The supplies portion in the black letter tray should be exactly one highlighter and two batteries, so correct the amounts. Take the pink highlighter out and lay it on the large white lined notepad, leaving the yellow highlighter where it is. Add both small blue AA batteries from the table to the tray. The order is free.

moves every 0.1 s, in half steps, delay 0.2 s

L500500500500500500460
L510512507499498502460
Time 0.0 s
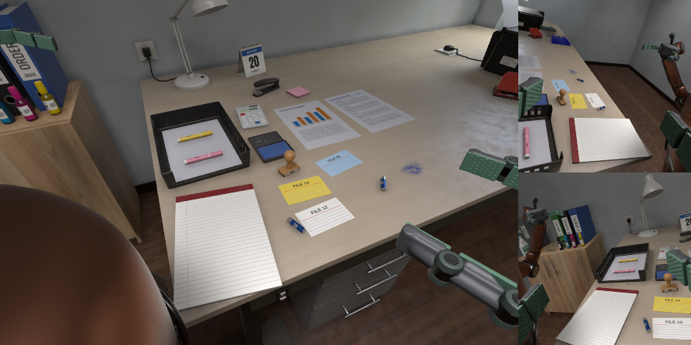C542 R542548294435507575576499566138e557616204 L396535368598517490490500400138e313603344

L524534518500498503460
L544560534498492509460
L560584546497488518460
L571598555496482525460
L575606557497478530460
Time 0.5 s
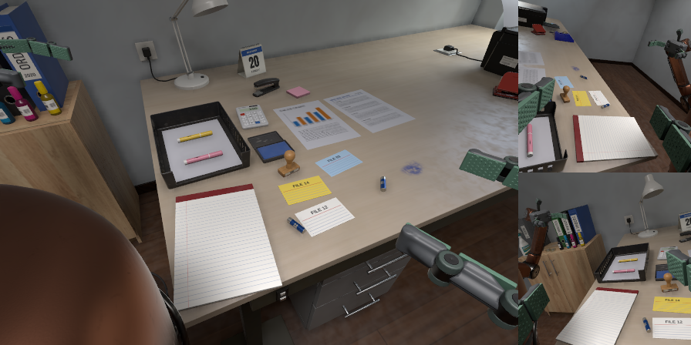C542 R542548294435507575576500566138e557616204 L401541372598520493492500400114e314605344

L577608561497476530460
L577608561496474532460
L575610563496474532460e501476518
L575610563496474532500
L575610563497476530500
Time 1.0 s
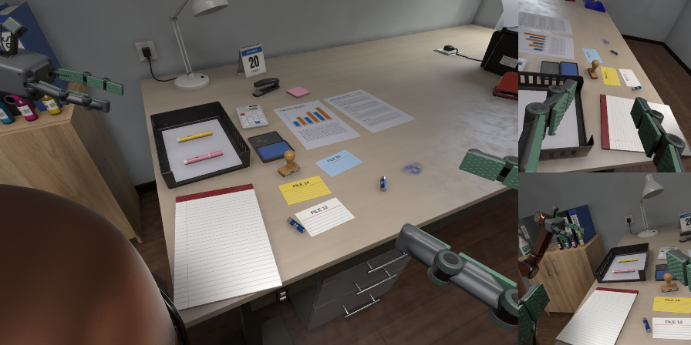C542 R542548294435507575576500566138e557616204 L417563383592539506508496400068e313604344

L575608563497476530500
L574608562497474530500
L573610559496474532500
L570610556497476530500e554486554
L565606553498480526500e561502549
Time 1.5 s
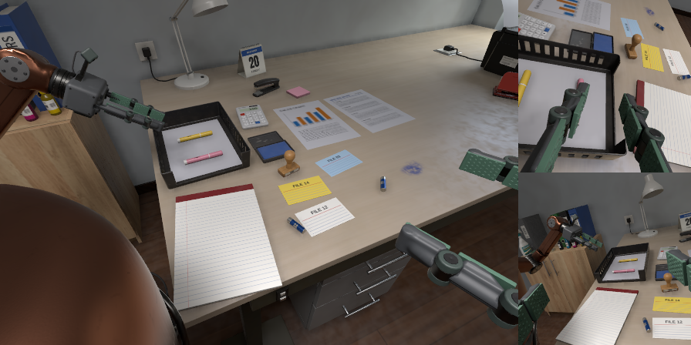C542 R542548294435507575576500566138e557616204 L432585396579558518525497403042e317598351

L556594545499486517500
L546580538
L531556526
L517532513
L506512505500498500500
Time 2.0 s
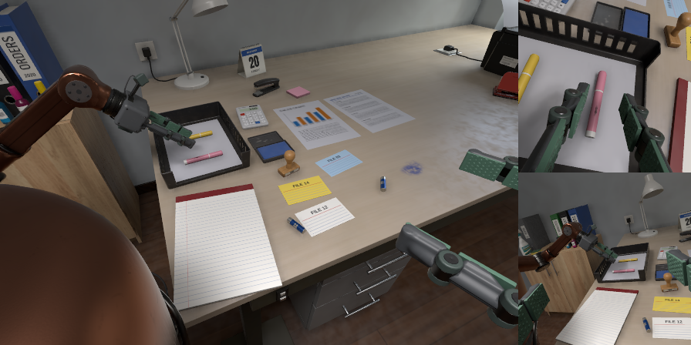C542 R542548294435507575576500566138e557616204 L445606406568569525535500406042e328599360

hold
hold
L502502501
L510518503
L521536506500498500500
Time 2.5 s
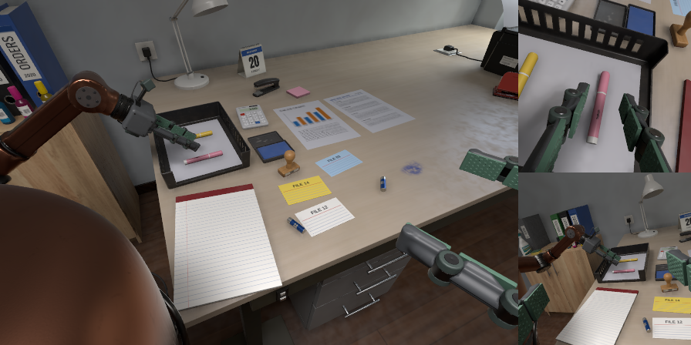C542 R542548294435507575576500566138e557616204 L446608407567569526536500407042e329600360

L522554507
L521560506
L512554504500498500500
L507544500
L502528501
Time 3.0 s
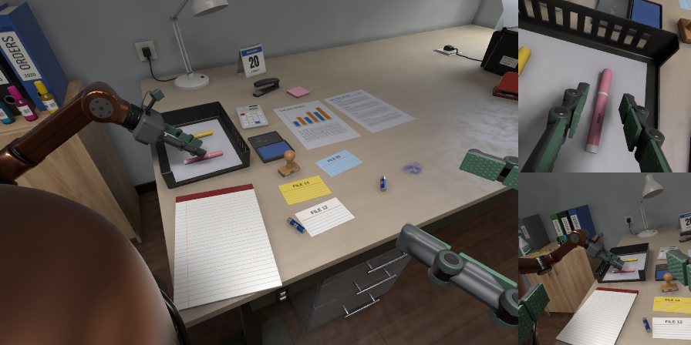C542 R542548294435507575576500566138e557616204 L450616408567569526536500407042e331603359

hold
hold
L500500500502500501460
L500500500502500501460
L501500498500500500460
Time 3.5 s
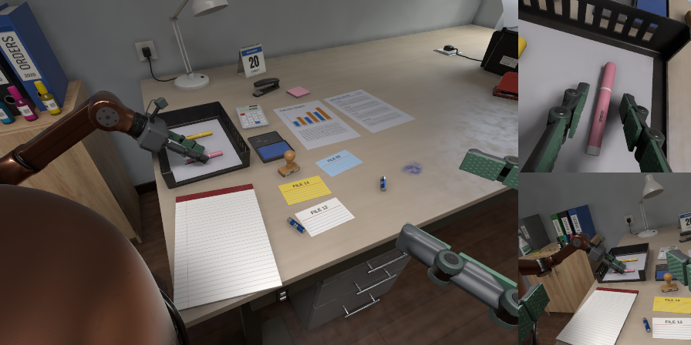C542 R542548294435507575576500566138e557616204 L450621408567569526537500407042e332606358

hold
hold
hold
hold
hold
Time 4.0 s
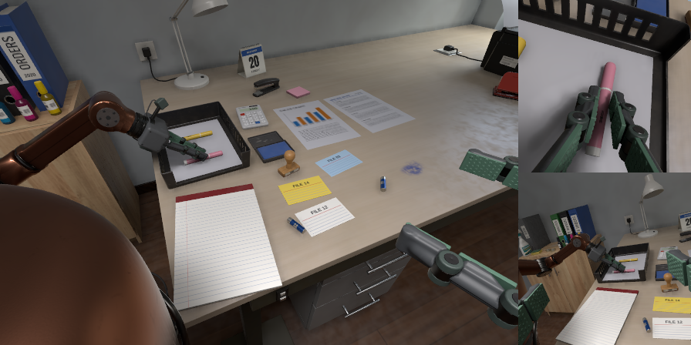C542 R542548294435507575576500566138e557616204 L450621408567569527537500407015e332606358

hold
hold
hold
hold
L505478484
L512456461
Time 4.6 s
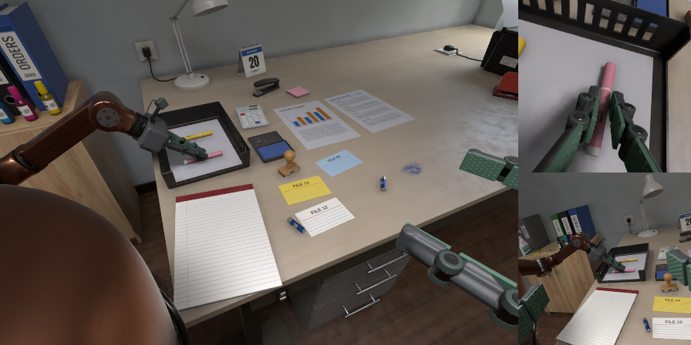C542 R542548294435507575576500566138e557616204 L450621408567569526537500407014e332606358

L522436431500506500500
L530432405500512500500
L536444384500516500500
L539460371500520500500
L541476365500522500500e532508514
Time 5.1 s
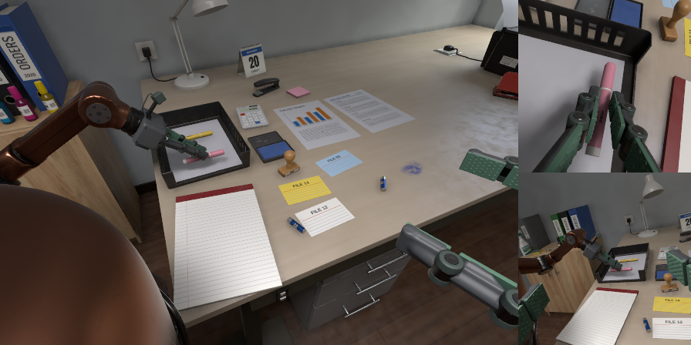C542 R542548294435507575575500566138e557616204 L454611397568569525534500406014e333603360

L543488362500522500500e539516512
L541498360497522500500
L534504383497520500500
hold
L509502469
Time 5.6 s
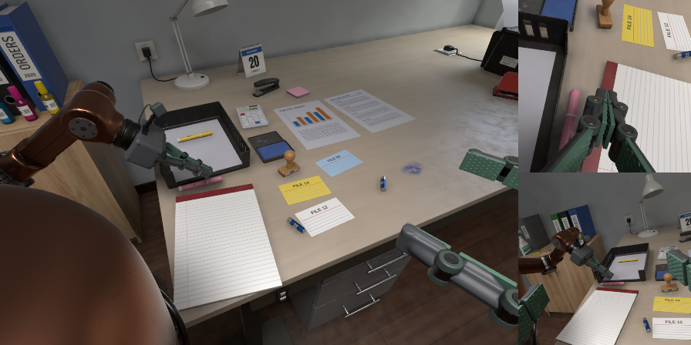C542 R542548294435507575575500566138e557616204 L462608369570569515521500402000e339604363

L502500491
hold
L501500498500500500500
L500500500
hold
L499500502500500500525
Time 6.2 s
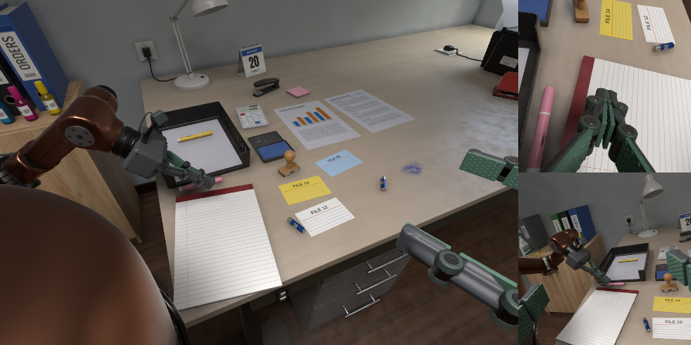C542 R542548294435507575576500566138e557616204 L464608363571570512516500401000e342605364

L488502516499494502500
L473504535499488504500
L456508554500478507500
L446512567498472509500
L446516567500476507500
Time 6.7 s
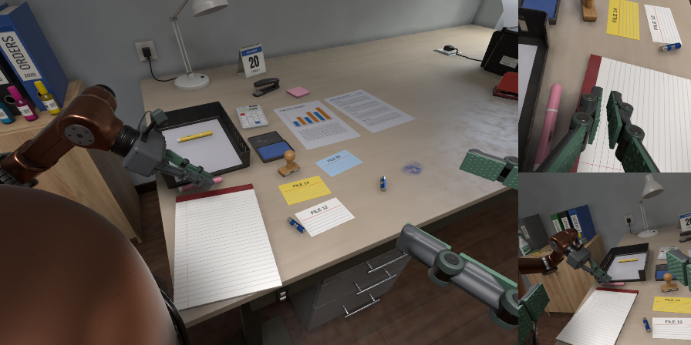C542 R542548294435507575576500566138e557616204 L462608366570570514520500402014e341605364

L454518560499484504500
L467514540
hold
hold
L499500502
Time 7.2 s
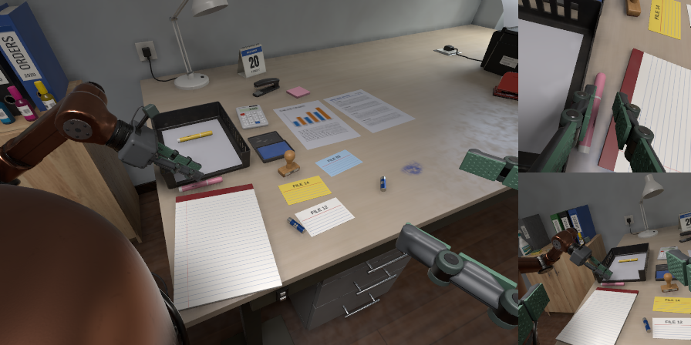C542 R542548294435507575576500566138e557616204 L453612377565573522532500405025e333602361

hold
hold
L518514506
L536526510
L543540513
L537546511
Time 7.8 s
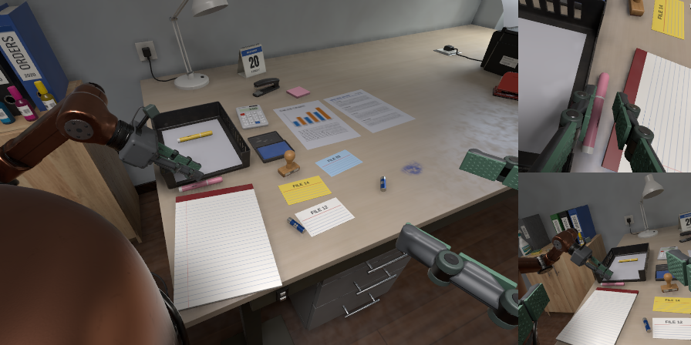C542 R542548294435507575576500566138e557616204 L454613378565573522533500405025e332602360

L522542507
L509534504
L503522500
hold
L500504500
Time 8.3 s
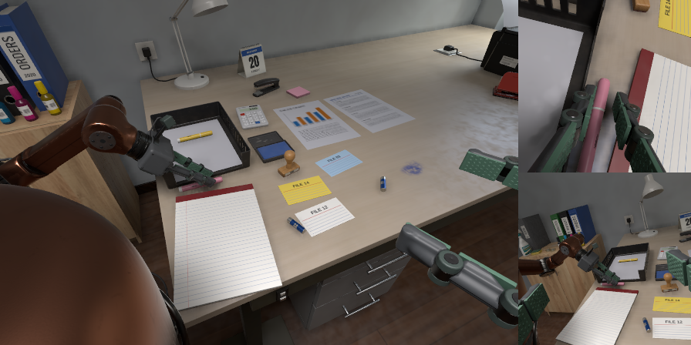C542 R542548294435507575576500566138e557616204 L459621380564573522532500405025e337607360

L500500500500500500475
hold
hold
hold
hold
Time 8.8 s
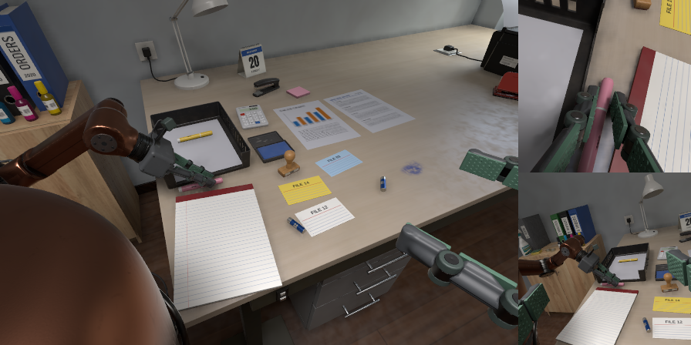C542 R542548294435507575576500566138e557616204 L460622380564573522532500405017e337608360

hold
hold
hold
hold
hold
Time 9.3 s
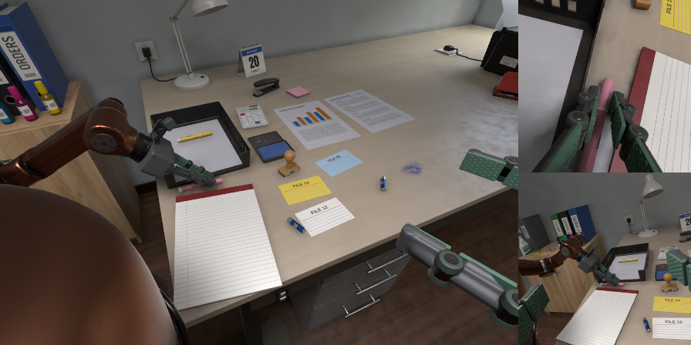C542 R542548294435507575576500566138e557616204 L460622380564573522532500405015e337608360

L503474492
L509448482500502500500
L522430454500508500500
L537430425500516500500
L551450398500524500500
L557474383500528500500
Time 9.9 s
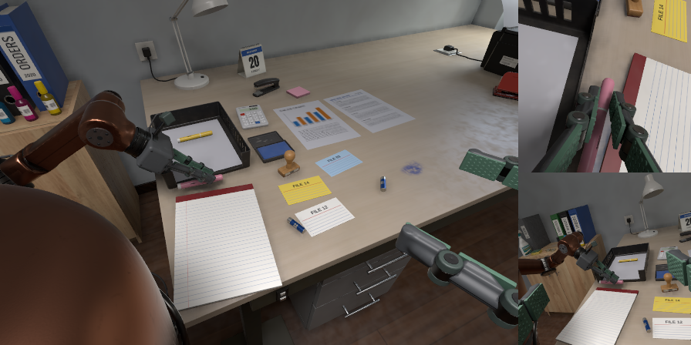C542 R542548294435507575576500566138e557616204 L461615378565573521531500405015e340605363

L557502380500528500500
L554522387500526500500
L545536406500520500500
L535544428
L523544450
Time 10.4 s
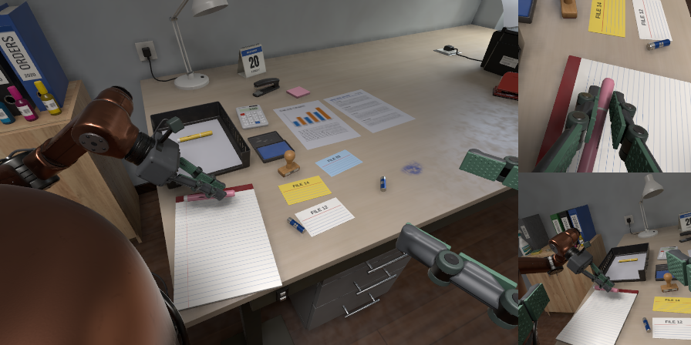C542 R542548294435507575576500566138e557616204 L471611356567573511515501401015e354605368

L513538467
L506524482
hold
hold
L500502500
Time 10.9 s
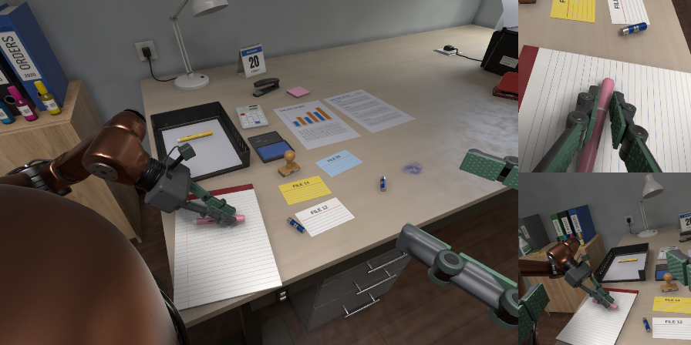C542 R542548294435507575576500566138e557616204 L477619345568573507510501400015e359611366

hold
hold
R508514519498502499460 L498500499500500500519
R518530542496506499460 L498498499
R532548567490516497460
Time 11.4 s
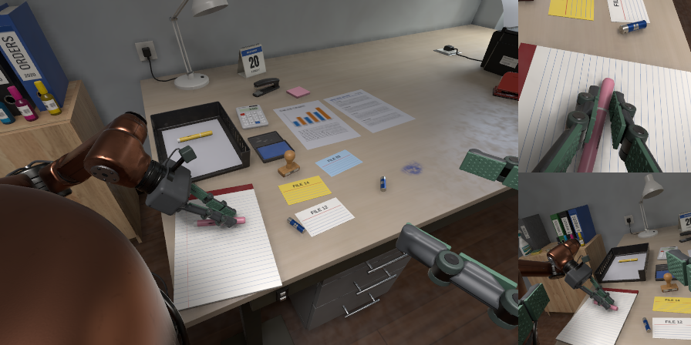C542 R542548294435507575576500566138e557616204 L477620345568573507510500400015e359612365

R538558582485526496500
R543564588479534494500
R545566592476538495500 L498494499
R547568594475540493460 L493472500e507492508
R547568594473540492460 L484442501
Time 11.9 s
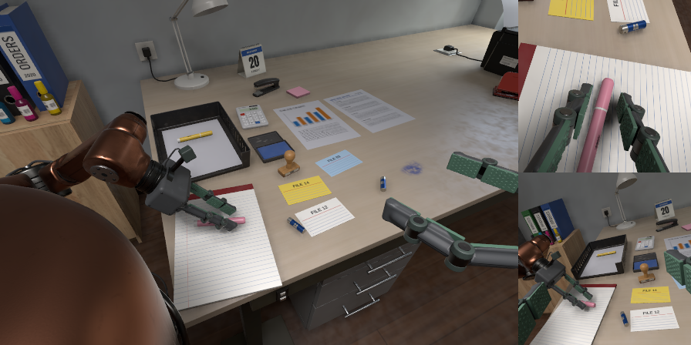C542 R548558308445515582584504555131e558615204 L477619345568573507510500400035e359612365

R545568592473542492460 L462412504
R545568592475542493460 L439398511
R546568591475542493460 L411404520
R546568591475542493460 L391418527
R546566591475542493460 L376438534
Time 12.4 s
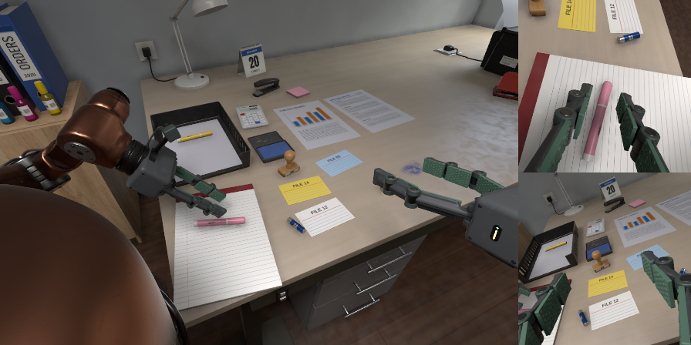C542 R558572327470533590595508529087e563607202 L470606346568573507510501400035e359606369

R545566592475540493466e553416543 L366454536e356474451
R546568591475540493500e552416560 L362464538e351484431
R545570590473540492500e550422576 L361468540e355490417
R547574586473542492500 L360468541e367492408
R547574584476540492500 L360468541e383500403
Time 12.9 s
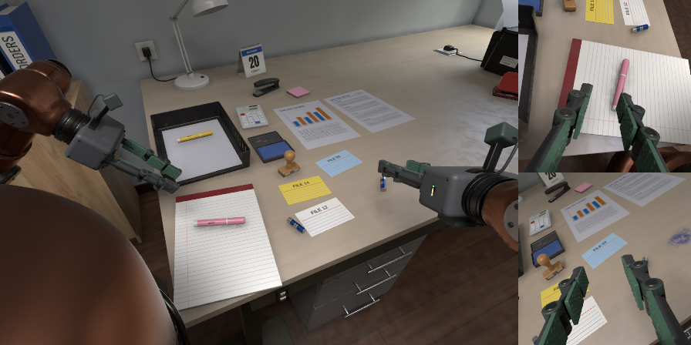C542 R567587346496550587600507501042e572592209 L445594353568573507510500400035e334598364

R545574580479536494500 L361468540e405506404
R540572573484528495500 L367470539e424512412
R533566563490518497500 L380474534e443512426
R525556549 L398478528e460510444
R516538532 L433486519
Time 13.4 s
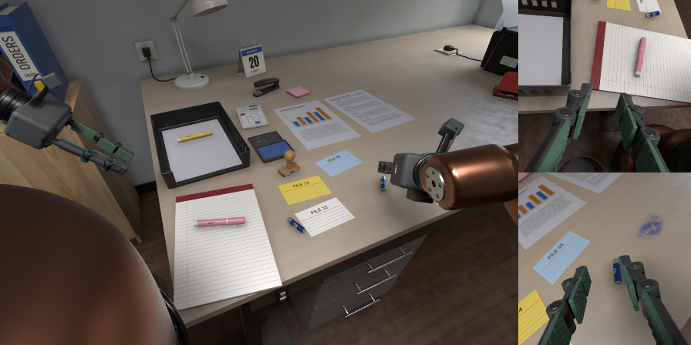C542 R576602363518562576597501476040e579584228 L417587361568573507510500400035e311598345

L464492510
hold
L494500501
hold
hold
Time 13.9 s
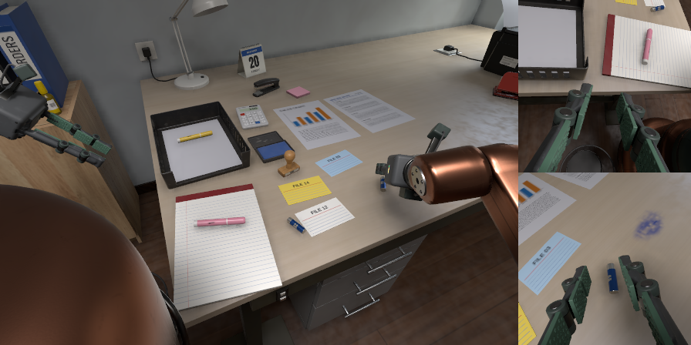C542 R578608368520563575597500474040e579588235 L406585365568573507510500400035e306600338

hold
hold
R501498498
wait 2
R503518512500506500500
R506538525500512500500
R507558533500514500500
R507564530500514500500
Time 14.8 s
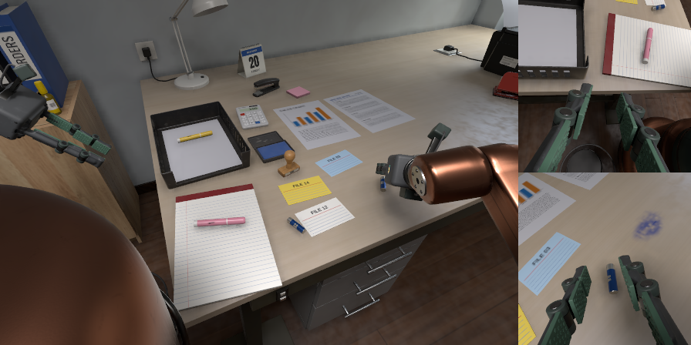C542 R579609368521563575596500473040e579589235 L406585365568573507510500400035e306600338

R505558519
R503548510
R502530504
hold
hold
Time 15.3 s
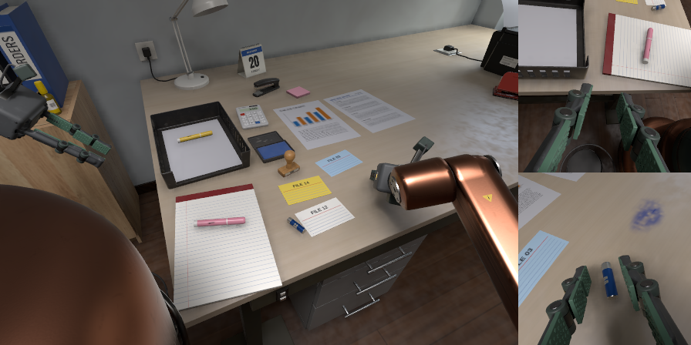C542 R580620374526563573594501466040e576596241 L406585365568573507510500400035e306600338

R500500500500500500460
hold
hold
hold
hold
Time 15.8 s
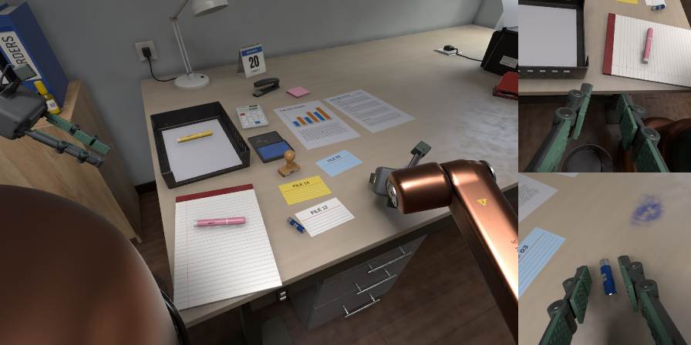C542 R580622374526563573594501466035e576597241 L406585365568573507510500400035e306600338

hold
hold
hold
hold
hold
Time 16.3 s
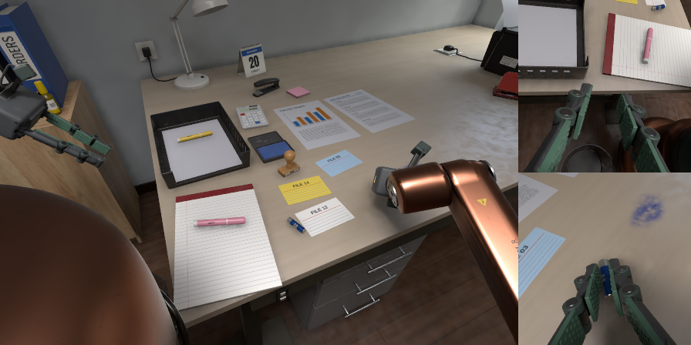C542 R580622374526563573594501466013e576597241 L406585365568573507510500400035e306600338

hold
hold
R490472500
R479440504
R461406511
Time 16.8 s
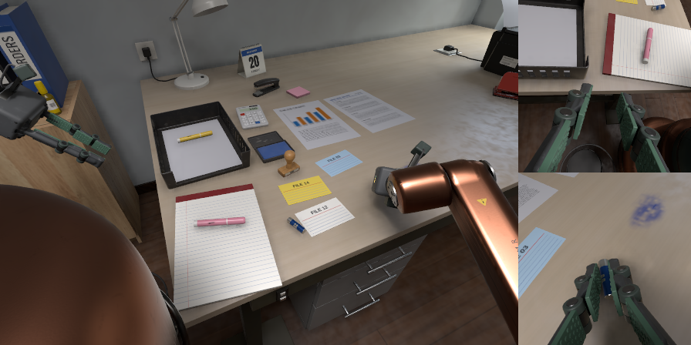C542 R580622374526563573594501466013e576597241 L406585365568573507510500400035e306600338

R446388514
R426386521500498500500
R408396525
R388418530500496500500
R373440534
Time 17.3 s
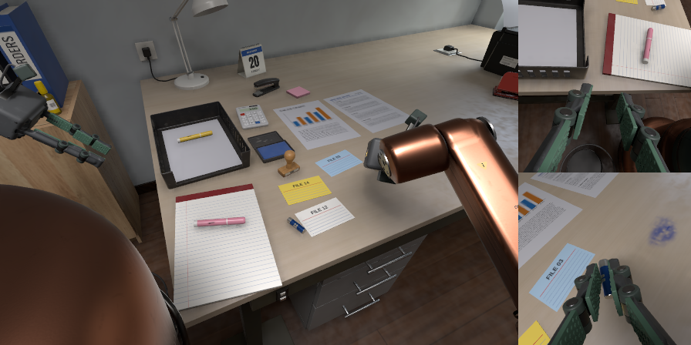C542 R571603377526563573594501466013e577591248 L406585365568573507510500400035e306600338

R366462536500496500500
R360478539
R357490539500496500500
R357494539
R355496538500496500500
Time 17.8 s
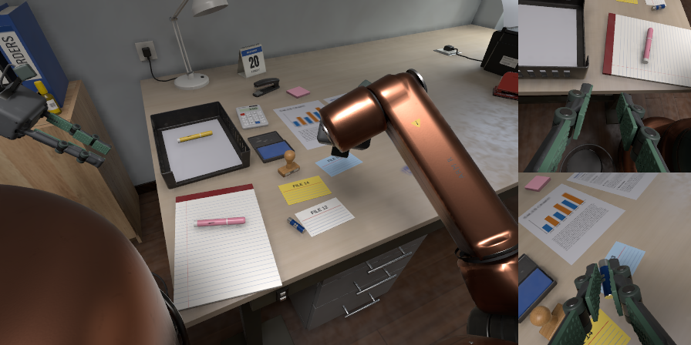C542 R545593384525563574595501468013e574589268 L406585365568573507510500400035e306600338

R355496538
R355498538500496500500
R354496539500496500500e433472607
R354496539500496500500e439438602
R357496539500496500500e442416599
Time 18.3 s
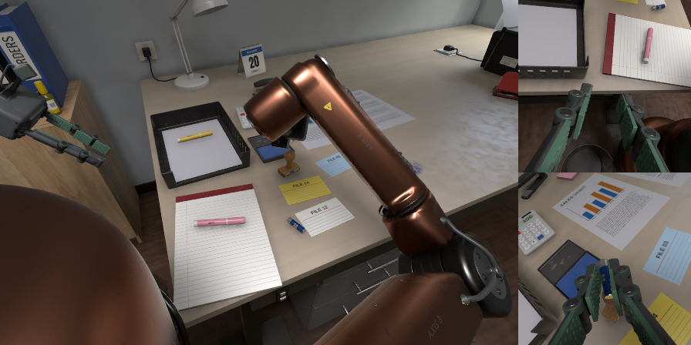C542 R515593392523563574595500470013e563590291 L406585365568573507510500400035e306600338

R358506537e437416593
R361518537499496502500e426436587
R368540535e423456574
R380562532500496500500e424478563
R401586525500496500500e434510543
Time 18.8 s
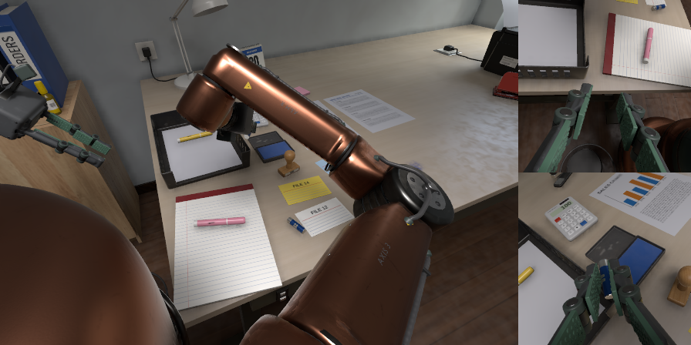C542 R486594401522563574596500472013e549576312 L406585365568573507510500400035e306600338

R424602520502496501500e447536527
R447604513
R467594507e476536505
R480574503e488516503
R489552501e493500502
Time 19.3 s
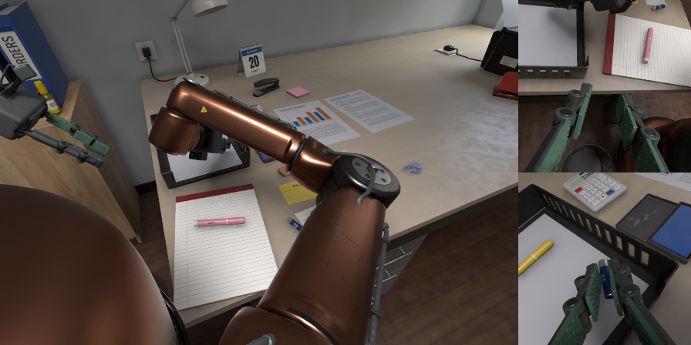C542 R469612405521563575596500473013e536577321 L406585365568573507510500400035e306600338

R494532501
hold
hold
hold
hold
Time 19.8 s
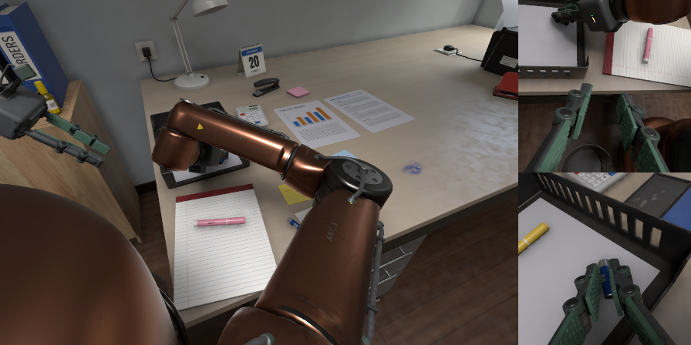C542 R467621406520563575596500474013e534579321 L406585365568573507510500400035e306600338

R501500498500500500519
R501494498
R502470497
R506438492500498500500
R515404481500492500500
R526384467500484500508
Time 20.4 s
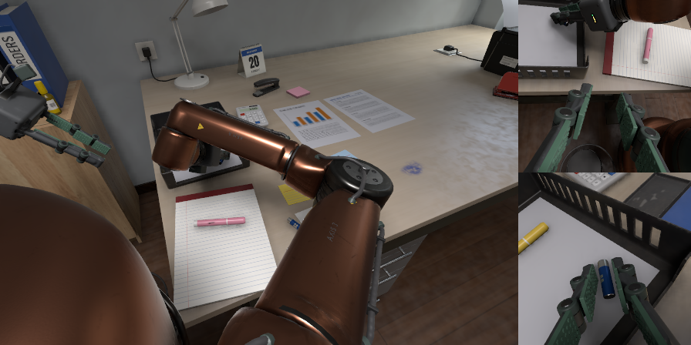C542 R467620406520563575596500474026e534579321 L406585365568573507510500400035e306600338

R543386447498472499500
R559398429497462498500
R574426410496456499500
R585452396496452499500
R591476388496452499500e640474333
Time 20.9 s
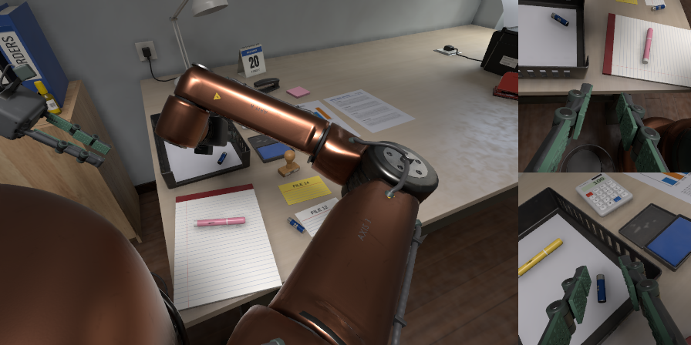C542 R473600399510563577599500487040e546568315 L406585365568573507510500400035e306600338

R593492385496452499500e633474310
R594498383496452499500
R593502382496452499500
R593506382496450499500
R592512384496450499500
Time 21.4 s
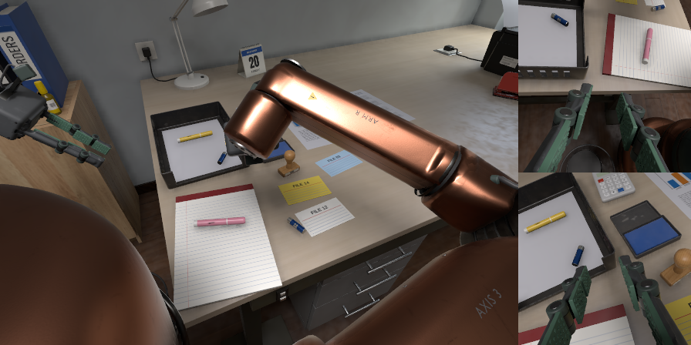C542 R490594377486565574598499519040e573562283 L406585365568573507510500400035e306600338

R591522388497452500500
R589532394497454500500
R584544403499460502500
R578554411499468502500
R567558425499478502500
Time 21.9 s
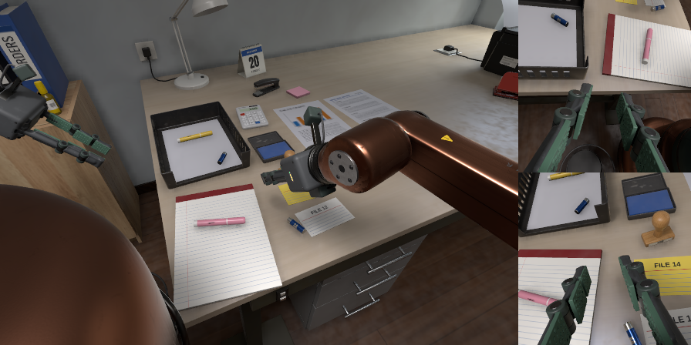C542 R508597353463568563586499551040e583554240 L406585365568573507510500400035e306600338

R555554441
R534538463
R517522481
hold
hold
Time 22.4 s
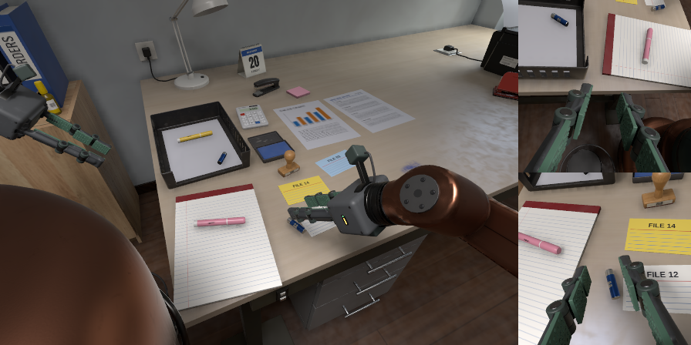C542 R521607338453568556577500564040e580547220 L406585365568573507510500400035e306600338

hold
hold
R494520508500496500500
R485540516500494500500
R481560521500492500500
R484566521500494500500
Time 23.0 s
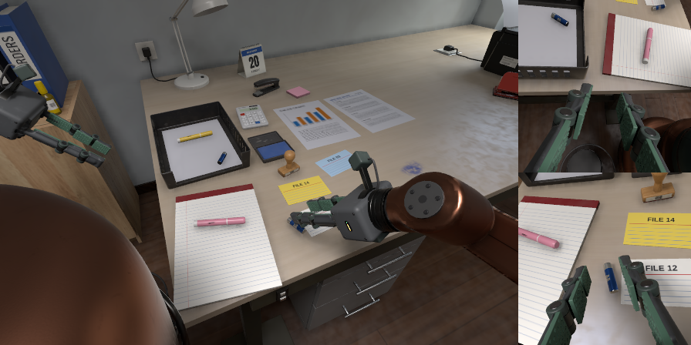C542 R522609338453568556577500564040e580547219 L406585365568573507510500400035e306600338

R489558511
R494548505500498500500
R497530500
hold
R500504500
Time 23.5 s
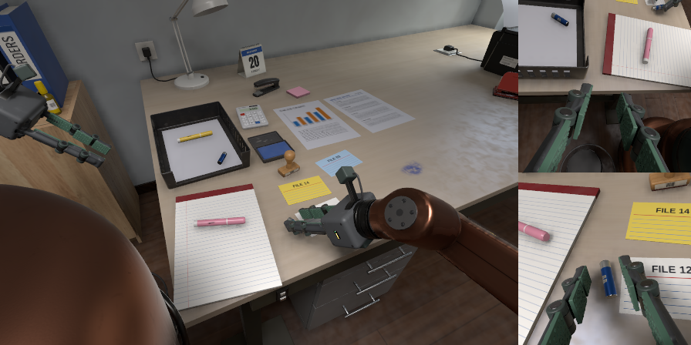C542 R519621341451568554574500567040e582561225 L406585365568573507510500400035e306600338

R500500500500500500460
R500500500
hold
hold
hold
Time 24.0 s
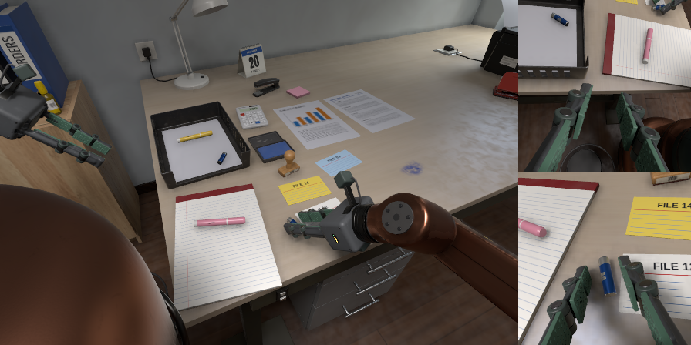C542 R519623341451568554574500567036e582562225 L406585365568573507510500400035e306600338

hold
hold
hold
hold
hold
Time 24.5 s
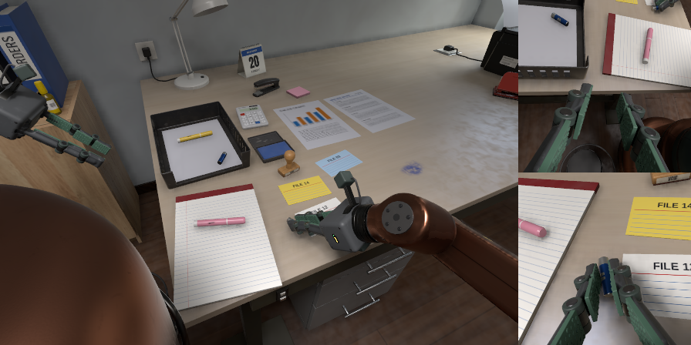C542 R519623341450568554574501567013e582562225 L406585365568573507510500400035e306600338

hold
hold
R489478511
R473458525
R451440548e507500563
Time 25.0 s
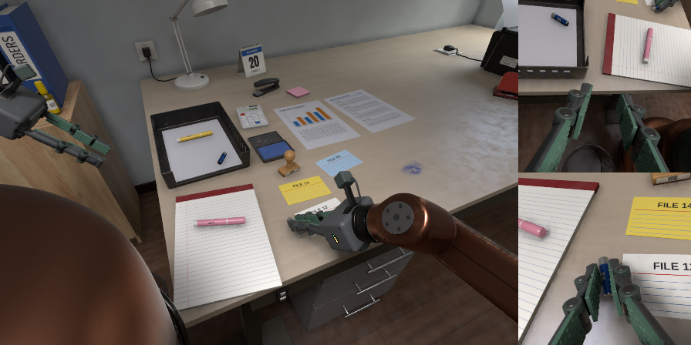C542 R519623341451568554574501567013e582562225 L406585365568573507510500400035e306600338

R435436566
R421442580
R413456590
R407472595500502500500
R405484598
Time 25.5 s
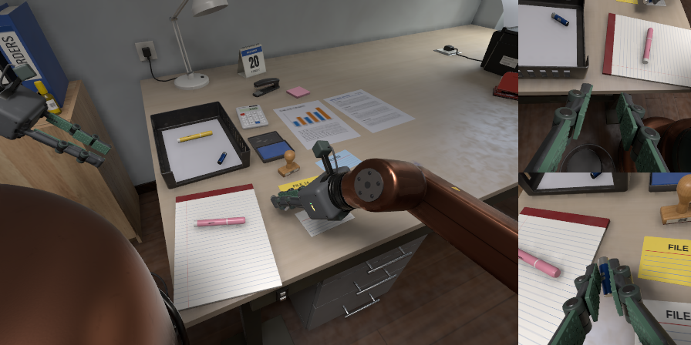C542 R508612353450568554574501567013e583563238 L406585365568573507510500400035e306600338

R403490600
R403494600501502498500
R402498599
R402498599501504498500e441512636
R402500599e433508630
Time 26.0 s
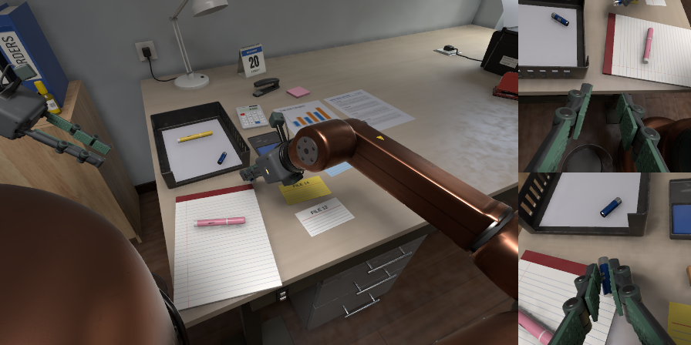C542 R488609373451568554574501567013e578571268 L406585365568573507510500400035e306600338

R403500600e428506624
R403506600e421508616
R405512598503502500500
R409524592
R418534584
